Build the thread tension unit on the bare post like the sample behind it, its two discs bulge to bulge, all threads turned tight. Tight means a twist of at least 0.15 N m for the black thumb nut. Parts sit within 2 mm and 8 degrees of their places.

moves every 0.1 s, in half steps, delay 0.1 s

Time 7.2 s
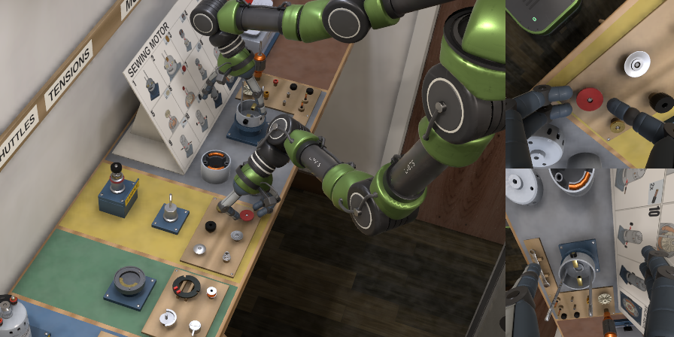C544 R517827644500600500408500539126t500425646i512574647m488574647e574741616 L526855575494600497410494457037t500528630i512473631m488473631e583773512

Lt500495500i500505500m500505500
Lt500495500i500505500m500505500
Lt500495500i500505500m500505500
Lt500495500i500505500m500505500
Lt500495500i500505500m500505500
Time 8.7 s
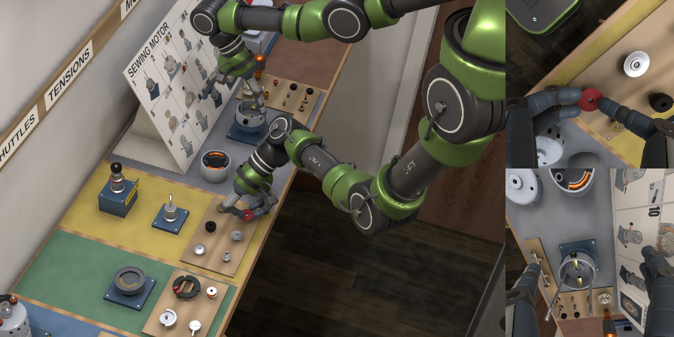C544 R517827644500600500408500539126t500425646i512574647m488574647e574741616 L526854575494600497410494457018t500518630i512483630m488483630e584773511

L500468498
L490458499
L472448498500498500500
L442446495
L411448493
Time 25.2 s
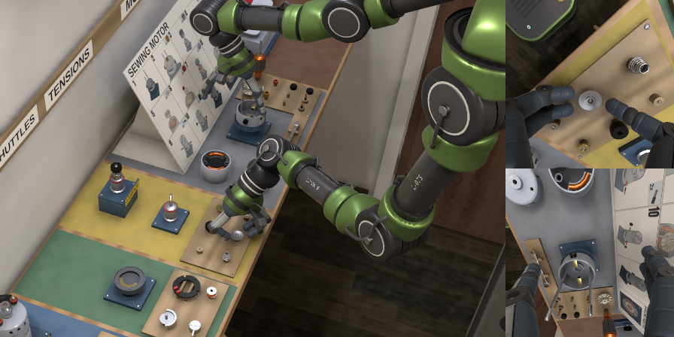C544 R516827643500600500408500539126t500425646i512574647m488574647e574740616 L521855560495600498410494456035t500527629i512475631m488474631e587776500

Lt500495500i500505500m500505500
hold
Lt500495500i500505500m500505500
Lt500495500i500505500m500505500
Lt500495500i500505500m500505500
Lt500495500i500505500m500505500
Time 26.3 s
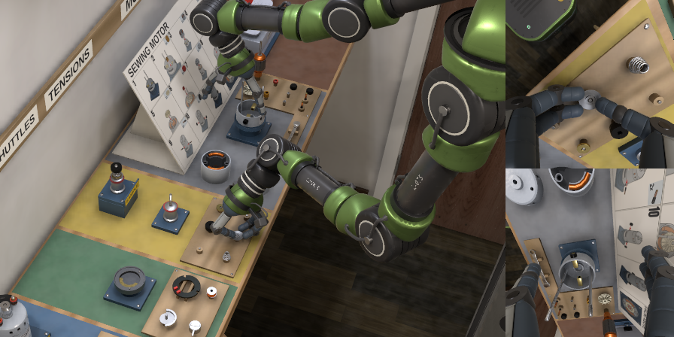C544 R517827643500600500408500539126t500425646i512574647m488574647e574740616 L521855560495600498410494456012t500515630i512486631m488485631e587776500

Lt500494499i500500499
L502502498t500494499
Lt500494499i500501500
Lt500493499
hold
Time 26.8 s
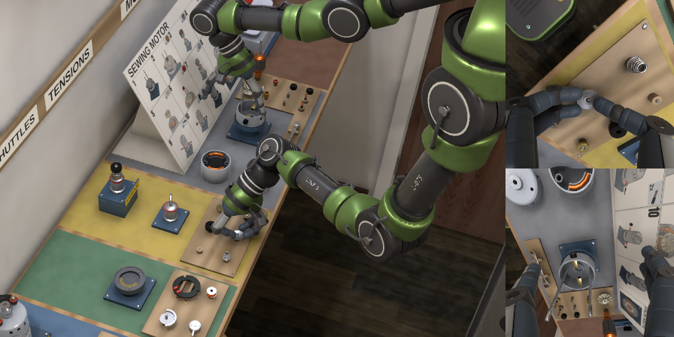C544 R516827643500600500408500539126t500425646i512574647m488574647e574740616 L520854560495600498410494456012t500512631i512483631m488483631e587776500

Lt500496497i500502499m500502499
Lt500495495i500504498m500504498
Lt500493494i500506497m500506497
Lt500494496i500504498m500504498
Lt500494497
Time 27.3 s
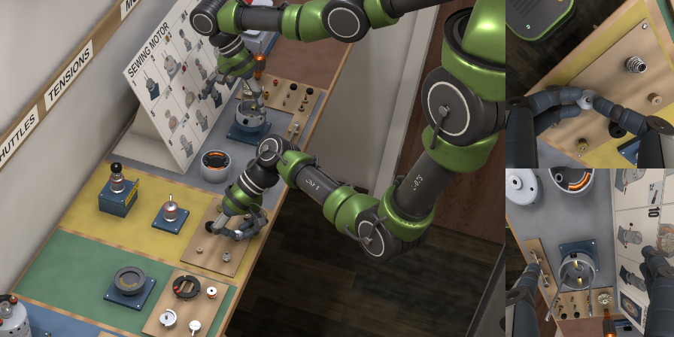C544 R516827643500600500408500539126t500425646i512574647m488574647e574740616 L520854560495600498410494456012t500512630i512483631m488483631e587776500

L504500498
L504496498
L504492498
L504484500
L504472500
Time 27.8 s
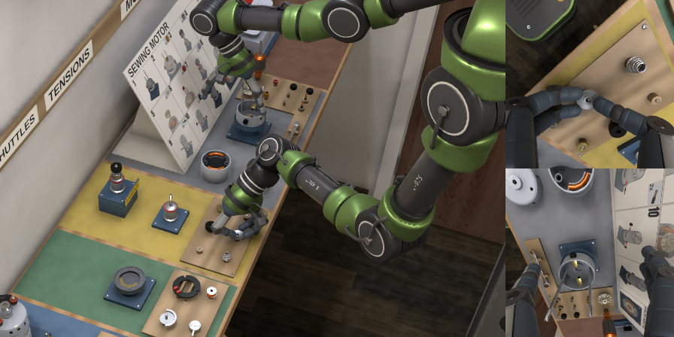C544 R516827644500600500408500539126t500425646i512574647m488574647e574740616 L521854560495600497410494457012t500512630i512484631m488483631e587776500

L498460500
L482450505
L461446512
L431446524
L410450531
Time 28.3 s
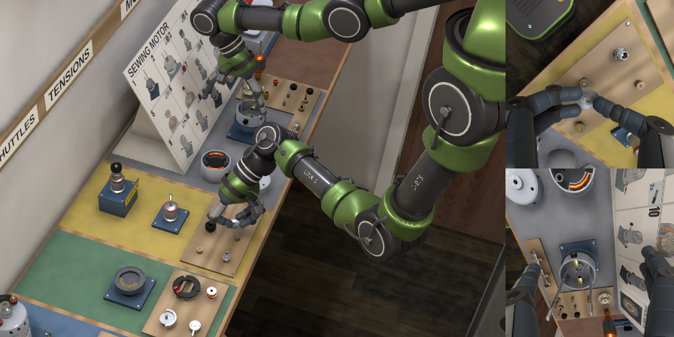C544 R517827643500600500408500539126t500425646i512574647m488574647e574740616 L515844561495600498410494456012t500512630i512483631m488483631e585775502

L394452538
L390454538
L392460536
L400468532
L415480527
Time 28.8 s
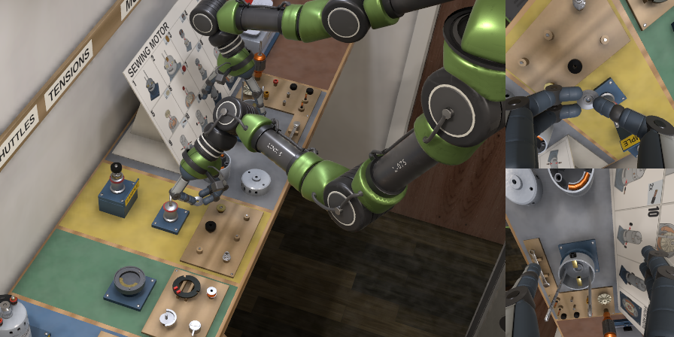C544 R516827644500600500408500539126t500425646i512574647m488574647e574741616 L493836569495600497410495456012t500512630i512483631m488483631e569768515

L433492522
L453500515
L470502508
L486502503
hold
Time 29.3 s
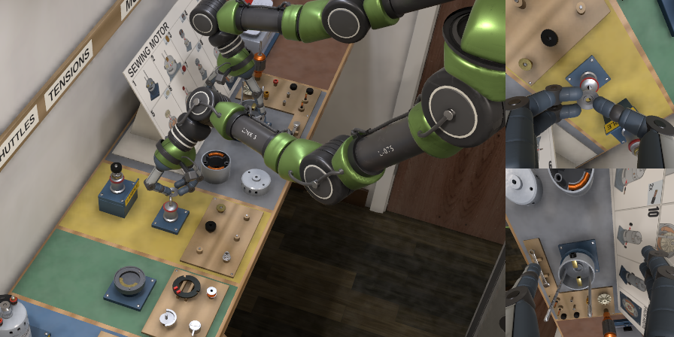C544 R516827644500600500408500539126t500425646i512574647m488574647e574741616 L483836573495600497410494457012t500512630i512483631m488483631e561761521

hold
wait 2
L500500498
L500504498
L498506498
L500510496
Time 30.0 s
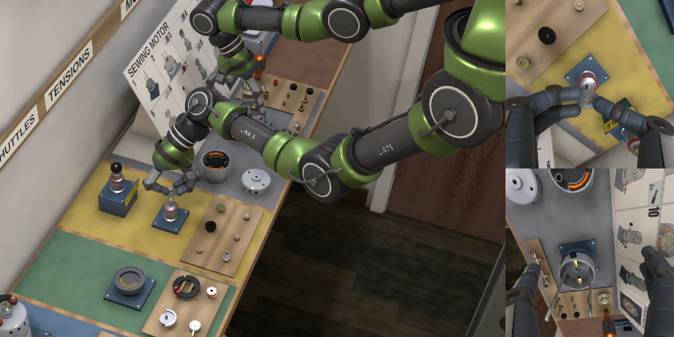C544 R516827644500600500408500539126t500425646i512574647m488574647e574741616 L483836573495600497410494456012t500512630i512483631m488483631e560761522

L500512498
L502512498
L502512498
L502512498
L502514498
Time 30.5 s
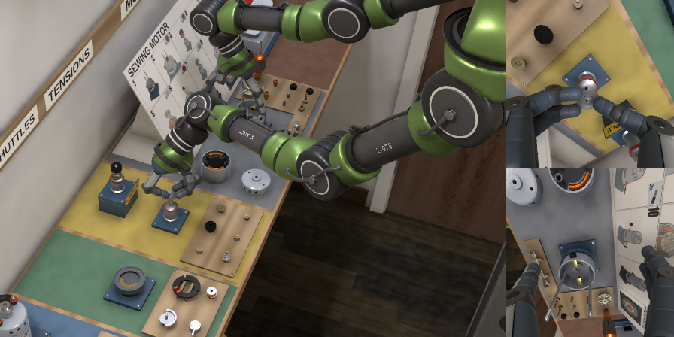C544 R516827644500600500408500539126t500425646i512574647m488574647e574741616 L482839573495600498410494456012t500512630i512483631m488483631e560760522

L502514496
L502512496
L502512496
L502512498
L502514498
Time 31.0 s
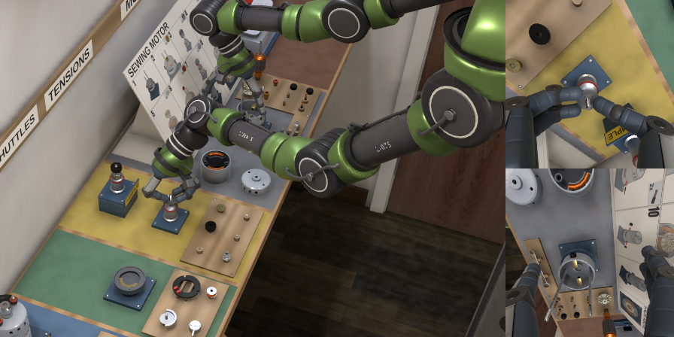C544 R516827644500600500408500539126t500425646i512574647m488574647e574741616 L482842573495600497410494456012t500512630i512483631m488483631e559759523

L502514498
L502512498
L504512498
L504510498
hold
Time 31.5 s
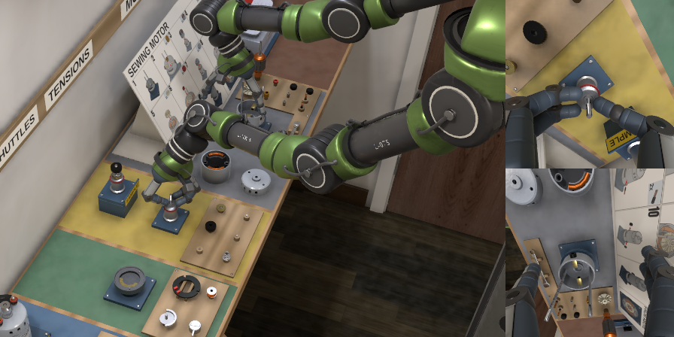C544 R516827644500600500408500539126t500425646i512574647m488574647e574741616 L482846573495600497410494456012t500512630i512483631m488483631e558758524

hold
hold
hold
Lt500495497
Lt500499498i500501499m500501499
Lt500507499i500496499m500496499
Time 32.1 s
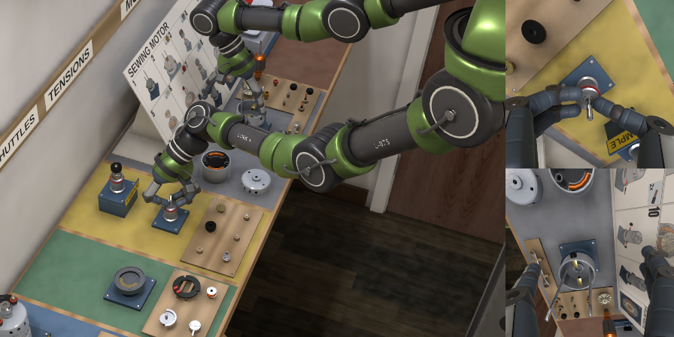C544 R516827644500600500408500539126t500425646i512574647m488574647e574741616 L482846573495600498410494456012t500512630i512483631m488483631e557758525

Lt500512500i500493500m500494500
Lt500513500m500494500
Lt500508500
Lt500503500m500498500
hold
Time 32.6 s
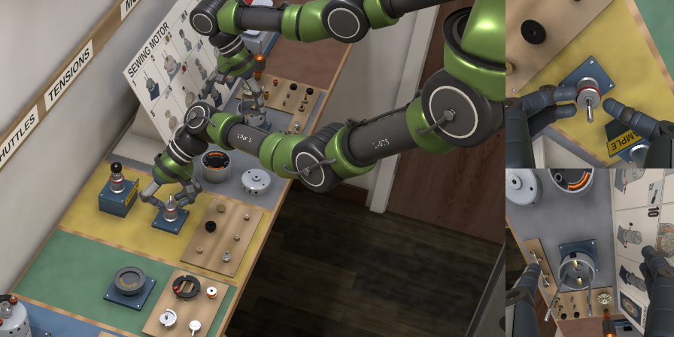C544 R516827644500600500408500539126t500425646i512574647m488574647e574741616 L482846573495600498410494456031t500525629i512477631m488477630e558758525

L502494498
L502482498t500499500
L502466498i500501500
L502444498
L512432499
L540440508
